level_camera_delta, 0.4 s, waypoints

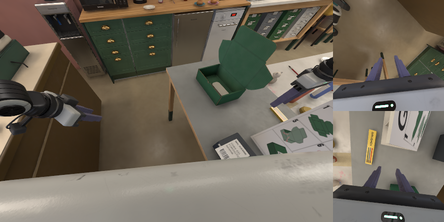R 533 416 317, -1 100 4, -95 0 -31, 54. L -319 418 250, 7 92 39, -83 -17 54, 44. Base. Head -5 57. Camera 548, 0 84 54, 100 0 0

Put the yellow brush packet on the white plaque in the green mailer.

R618515469501508499500 B500500500
